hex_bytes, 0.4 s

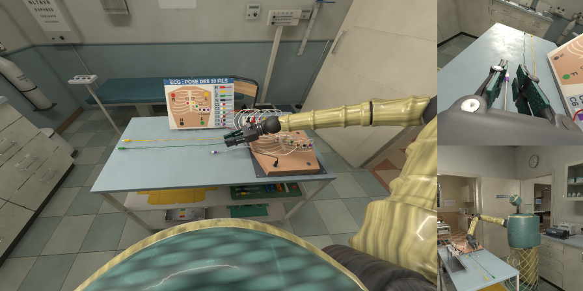R 50 532 533, -92 37 -9, -10 1 100, 21. Base. Head -8 47. Camera 1452, 0 73 68, 100 0 0

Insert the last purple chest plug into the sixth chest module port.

6AE804A67800800800D068008007FD800800
